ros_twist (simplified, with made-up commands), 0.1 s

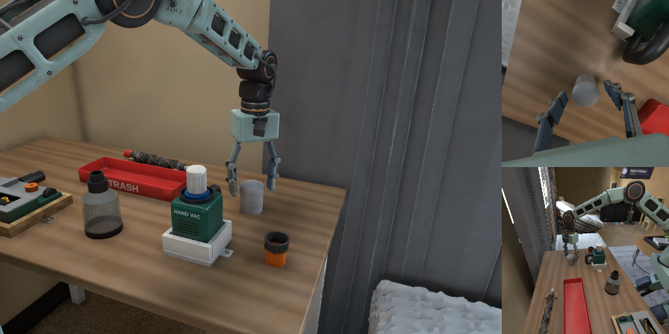R 651 -35 68, 0 1 -100, -88 47 0, 85. Base. Camera 31 -532 448, 72 58 -39, 64 -77 3

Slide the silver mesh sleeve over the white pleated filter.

twist: {linear: {x: 0.000, y: 0.000, z: 0.000}, angular: {x: 0.00, y: 0.00, z: 0.00}}
gripper: {position: 0.052}
cmd_vel: {linear: {x: 0.000, y: 0.000}, angular: {z: 0.00}}
